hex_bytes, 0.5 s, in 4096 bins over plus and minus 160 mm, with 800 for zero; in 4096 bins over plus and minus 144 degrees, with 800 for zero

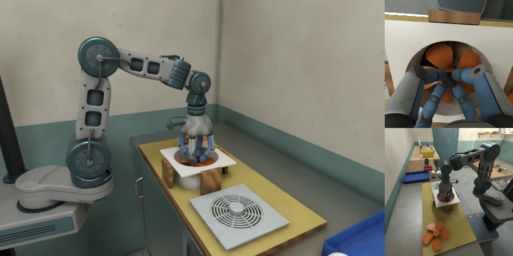R 15 375 736, 0 100 0, 27 0 96, 23, tips 0 -20 158, 21 0 158, 0 22 157, -21 0 157. Base. Camera 473, 0 34 94, 100 -1 0

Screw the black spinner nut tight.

7FA8067FF804800B43F3E80080A7F47E28007EE8007E37F88128007F9800800800
